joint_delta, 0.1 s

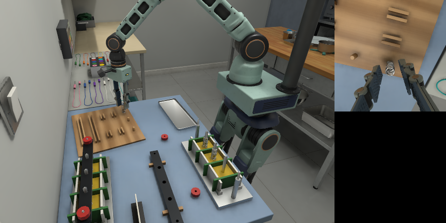R joints 17 44 -3 93 4 43 -58, 542 -173 60, 1 2 -100, 59 -81 -1, 36. Torso joints 440. Base. Camera 615 760 586, -25 -81 -53, -96 30 1

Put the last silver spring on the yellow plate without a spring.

R501512501500500487499500 B500500500
